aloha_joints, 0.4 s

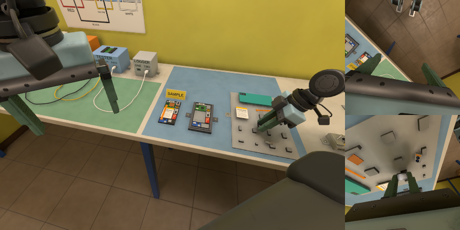R joints 69 104 -59 115 111 -51 -41, 389 -474 40, 28 32 -91, -73 69 2, 26. L joints 144 18 -88 97 -64 97 -99, 431 33 263, 0 0 -100, 0 100 0, 110. Torso joints 396. Base. Camera 191 -34 453, 64 -30 -71, -42 -91 0
[2.510, 0.323, -1.535, 1.701, -1.114, 1.687, -1.727, 1.00, 1.204, 1.808, -1.024, 2.005, 1.934, -0.897, -0.722, 0.24, 0.396, 0.000, 0.000, 0.000]

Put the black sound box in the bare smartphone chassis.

[2.510, 0.323, -1.535, 1.701, -1.114, 1.687, -1.727, 1.00, 1.192, 1.583, -0.780, 2.063, 1.660, -1.217, 0.095, 0.20, 0.396, 0.000, 0.000, 0.000]
